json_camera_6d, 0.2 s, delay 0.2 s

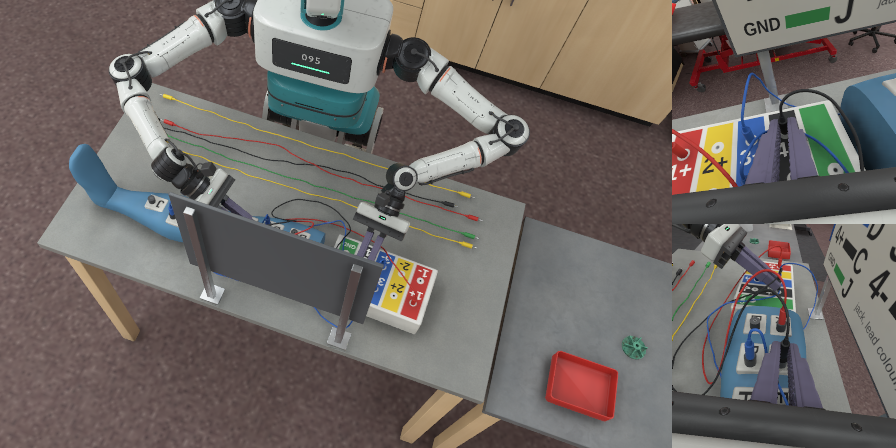R -191 21 1454, 72 60 35, -42 78 -47, 11. L 56 122 1483, -39 91 12, -90 -41 14, 11. Base. Camera 1449, 8 -48 -87
{"right": {"position": [-0.191, 0.021, 1.454], "rotation": [0.554, -0.189, -0.811, -0.419, 0.778, -0.468], "gripper": 0.011}, "left": {"position": [0.056, 0.122, 1.483], "rotation": [-0.179, 0.048, -0.983, -0.902, -0.407, 0.144], "gripper": 0.011}, "base": [0.000, 0.000, 0.000]}

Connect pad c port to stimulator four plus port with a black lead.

{"right": {"position": [-0.192, 0.026, 1.462], "rotation": [0.565, -0.184, -0.804, -0.415, 0.779, -0.470], "gripper": 0.000}, "left": {"position": [0.055, 0.127, 1.492], "rotation": [-0.183, 0.068, -0.981, -0.903, -0.405, 0.141], "gripper": 0.000}, "base": [0.000, 0.000, 0.000]}
